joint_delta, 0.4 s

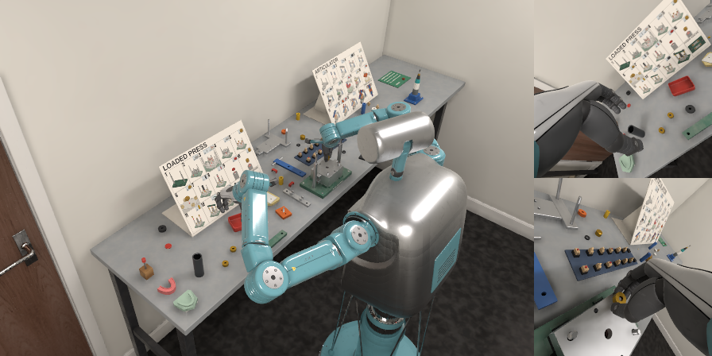R joints 97 46 -98 105 56 -102 123, 525 -308 88, 1 0 -100, 42 -91 0, 15, tips 15 33 123, 24 62 125, 6 63 125. L joints 132 81 -93 124 86 -85 44, 430 351 297, 0 0 -100, -100 -1 0, 63, tips 15 -7 125, 21 -85 125, 4 -86 125. Torso joints 289. Base. Camera -389 1125 1388, 50 -57 -64, -75 -66 0

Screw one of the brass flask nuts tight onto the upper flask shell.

R554437431414614467647501t500499500i500501500m499501500 L502500501500502498500501t500499500i500500500m500500500 T499 B500500500
